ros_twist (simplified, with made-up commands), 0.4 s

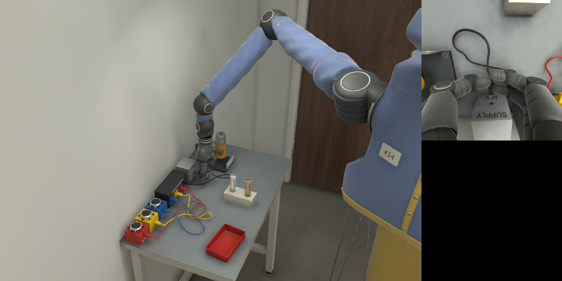R 206 -845 41, 0 0 -100, 92 40 0, 0, tips 0 -13 158, 15 5 160, -15 13 160. Base. Camera 1133 430 1243, -50 -67 -54, -79 61 -2

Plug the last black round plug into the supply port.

twist: {linear: {x: 0.016, y: -0.026, z: -0.008}, angular: {x: 0.00, y: 0.02, z: 0.01}}
gripper: {position: 0.000}
thumb: {thumb_x: 0.000, thumb_y: 0.000, thumb_z: 0.000}
index: {index_x: 0.000, index_y: 0.000, index_z: 0.000}
middle: {middle_x: 0.000, middle_y: 0.000, middle_z: 0.000}
cmd_vel: {linear: {x: 0.000, y: 0.000}, angular: {z: 0.000}}
